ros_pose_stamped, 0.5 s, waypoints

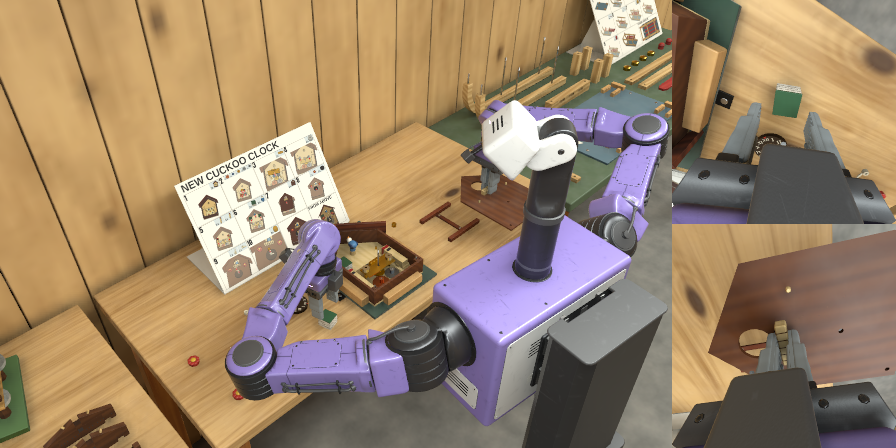R 484 -358 974, 0 0 -100, -99 -12 0, 11. L 446 201 909, 0 0 -100, -39 92 0, 52. Base. Camera -460 726 2031, 65 -41 -64, -57 -82 -5
right_pose: {position: {x: 0.4842, y: -0.3576, z: 0.9744}, orientation: {x: 0.747, y: -0.665, z: 0.000, w: 0.000}}
right_gripper: {position: 0.0112}
left_pose: {position: {x: 0.4460, y: 0.2010, z: 0.9093}, orientation: {x: 0.197, y: -0.980, z: 0.002, w: 0.000}}
left_gripper: {position: 0.0521}
base: {forward: 0.0000, left: 0.0000, turn_left: 0.000}

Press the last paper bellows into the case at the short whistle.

right_pose: {position: {x: 0.4842, y: -0.3576, z: 0.9747}, orientation: {x: 0.747, y: -0.665, z: -0.001, w: 0.000}}
right_gripper: {position: 0.0004}
left_pose: {position: {x: 0.4471, y: 0.2049, z: 0.8862}, orientation: {x: 0.205, y: -0.979, z: -0.003, w: 0.001}}
left_gripper: {position: 0.0481}
base: {forward: -0.0001, left: 0.0000, turn_left: 0.000}
